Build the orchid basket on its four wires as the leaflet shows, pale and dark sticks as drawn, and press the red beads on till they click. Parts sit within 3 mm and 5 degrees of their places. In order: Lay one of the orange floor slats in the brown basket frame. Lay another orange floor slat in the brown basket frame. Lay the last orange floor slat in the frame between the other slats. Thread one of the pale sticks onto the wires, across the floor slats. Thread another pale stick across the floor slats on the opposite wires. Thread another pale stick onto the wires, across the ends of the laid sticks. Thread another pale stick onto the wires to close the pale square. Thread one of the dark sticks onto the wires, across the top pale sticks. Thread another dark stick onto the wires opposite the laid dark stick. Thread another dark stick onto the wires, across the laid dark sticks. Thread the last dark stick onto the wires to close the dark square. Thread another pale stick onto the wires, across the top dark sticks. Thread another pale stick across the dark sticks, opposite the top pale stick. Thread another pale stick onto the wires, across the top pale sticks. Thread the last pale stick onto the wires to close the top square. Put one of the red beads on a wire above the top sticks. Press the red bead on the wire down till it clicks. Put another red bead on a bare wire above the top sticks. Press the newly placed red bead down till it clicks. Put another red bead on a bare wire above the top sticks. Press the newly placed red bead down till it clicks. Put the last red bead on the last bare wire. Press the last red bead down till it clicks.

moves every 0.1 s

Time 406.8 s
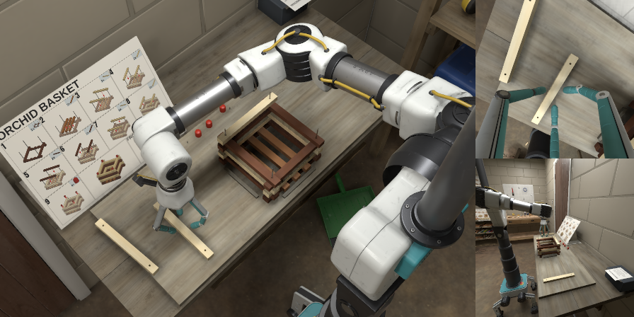C559 R464802388500600500571500571042t500472699i524514699m477513699e531717445

hold
R502505499
R503511499
R503516498
R501516498
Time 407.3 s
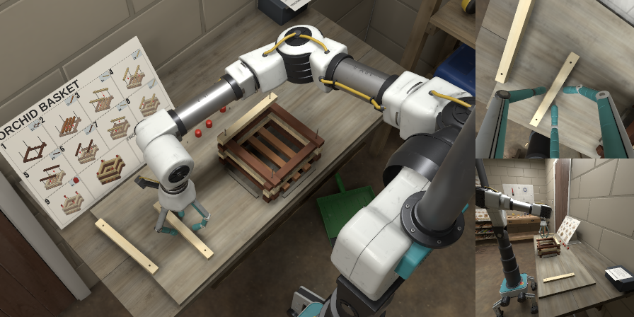C559 R464805388500600500571500571042t500472699i524514699m477513699e531719445

R501511498
hold
R500501499
hold
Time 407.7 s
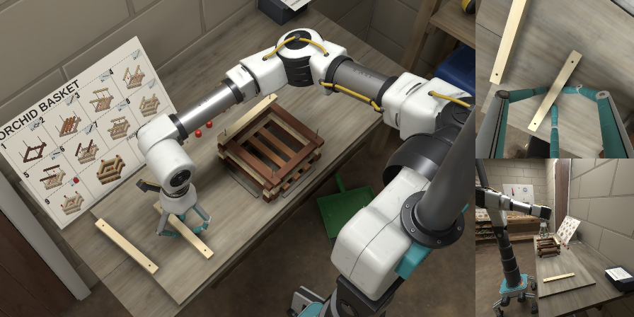C559 R465808388500600500571500571042t500472699i524514699m477513699e532721444

hold
Rt500507501i494496500m506497500
Rt500510499
Rt500511498
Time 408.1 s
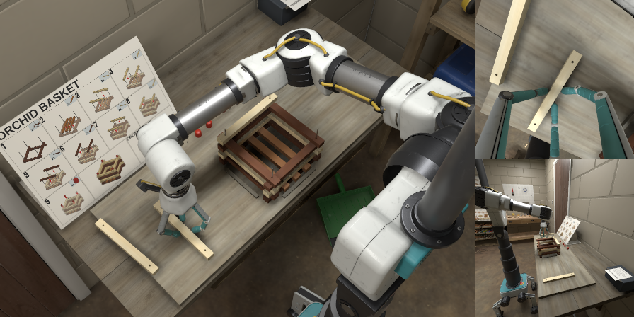C559 R465808388500600500571500571030t500479699i519511699m481511699e532721444

Rt500512497
Rt500512497i497499500m502498500
Rt500512497i496497500m503495501
Rt500513496i496493499m504492500
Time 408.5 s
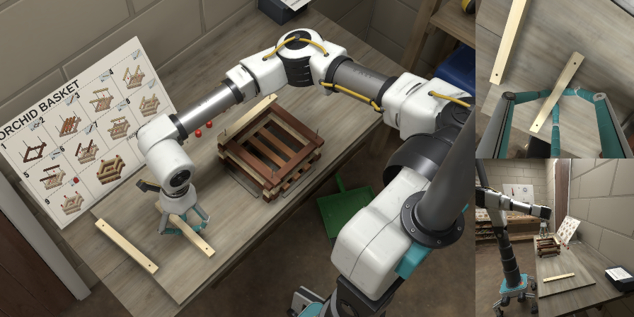C559 R464808388500600500571500571027t500485698i518513700m482513700e532721444

Ri495490498m505489499
Ri495487497m505486497
Ri494485496m505486496
hold
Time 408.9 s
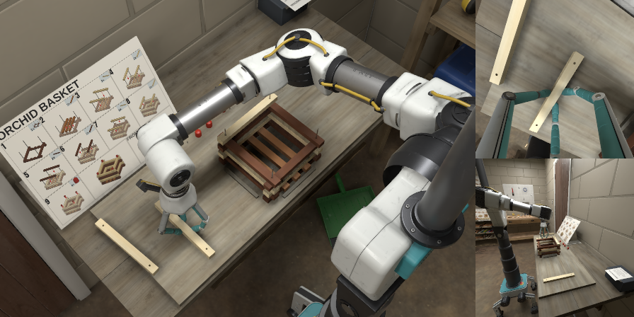C559 R465808388500600500571500571026t500484698i518511700m483511701e532721444

hold
hold
R500492499
R500483499500501500500
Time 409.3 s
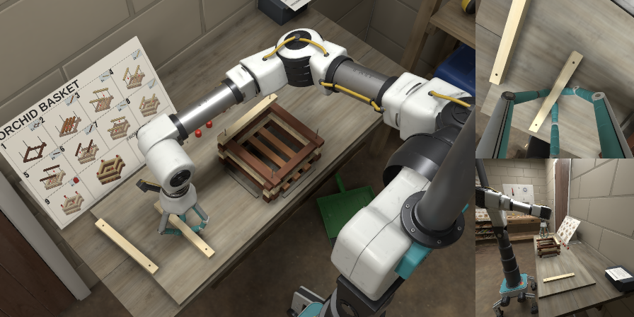C559 R465808388500600500571500571026t500483699i518510700m483510700e532721444

R502468500500505500500
R505455500500512500500
R511444504500521500500
R519439507500529500500
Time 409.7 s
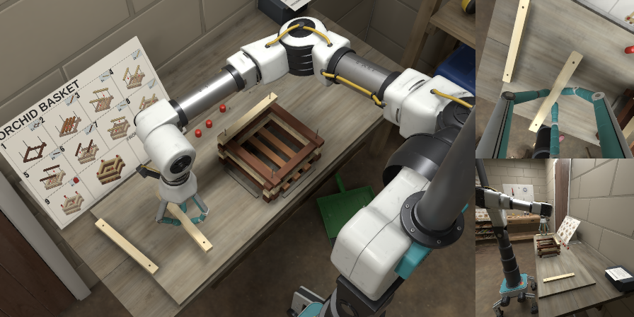C559 R466794388500600500580500561026t500483699i518510700m483510700e533714447

R531441513500534500500
R542446517500536499500e532475528
R552457522500537499500e542480531
R558468526500537499500e549485531
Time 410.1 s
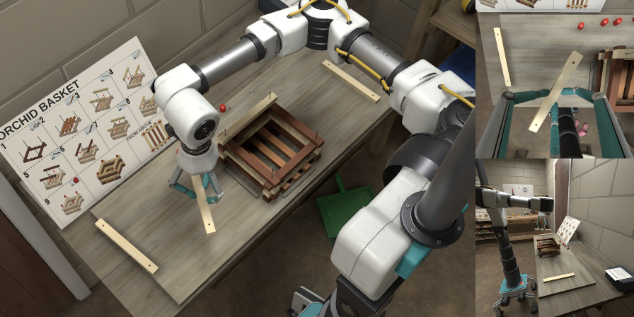C559 R480774395499600500598501521026t500482699i518510700m483510700e544705457

R562481528500537499500e559492532
R564489529500537499500
R565495529500537499500
R566498528500537499500
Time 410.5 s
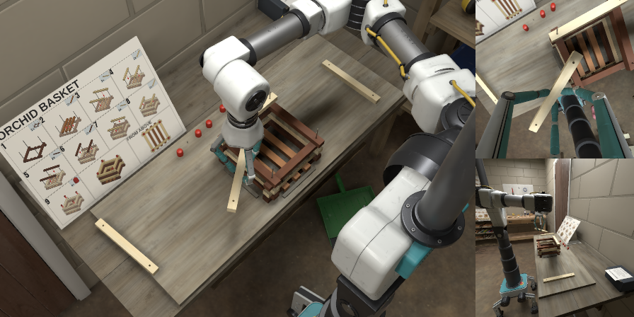C559 R502769406499600500597501475026t500482699i518510700m483510700e566703468

R565499528500536499500
R562499527500534499500
R556500524500528498500
R547500520500521498500
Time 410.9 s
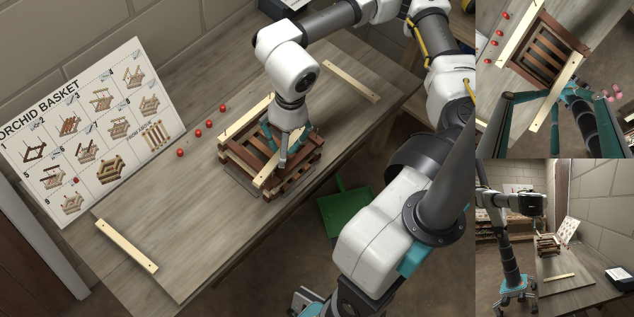C559 R525769417499600500578501437026t500482699i518510700m483510700e594703473

R533502513500512499500
R520503508
R509503503
hold
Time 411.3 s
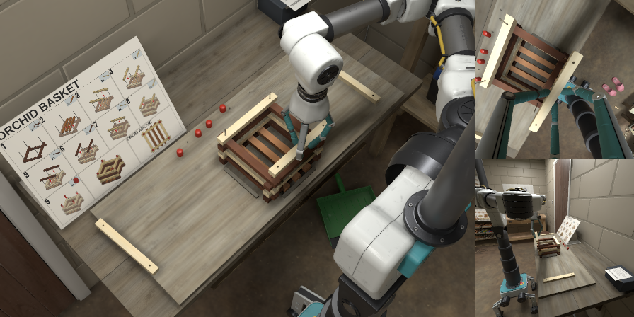C559 R535770421499600500571500429026t500482699i518510700m483510700e607703472

R500500498500500499500
hold
hold
hold
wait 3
